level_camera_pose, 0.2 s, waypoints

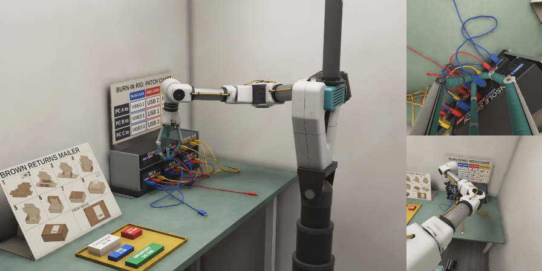R -148 633 2119, -8 100 6, -95 -9 31, 13, tips 0 -9 200, 17 9 202, -9 4 202. Base. Camera 781, 0 25 97, 100 0 0
R463658780492600506405491531013t500500500i500500500m500500500 B500500500

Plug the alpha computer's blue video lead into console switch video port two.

R462658780492599506405490531000t500509497i474490491m526495490
